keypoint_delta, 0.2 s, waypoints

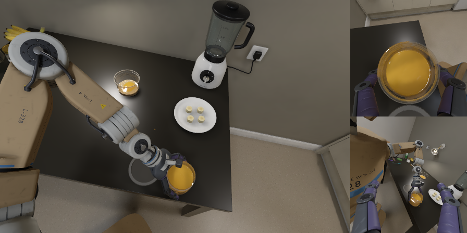R 151 315 -123, -72 19 66, 59 -33 74, 126, tips 0 -74 146, 0 74 147. L 88 597 150, 62 76 -17, -26 0 -96, 108, tips 0 63 146, 0 -62 147. Camera 636, 10 82 56, 99 -12 0

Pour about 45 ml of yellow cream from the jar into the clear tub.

R500500500500500500500500500 L500500500499500496501500504t500503500i500497500
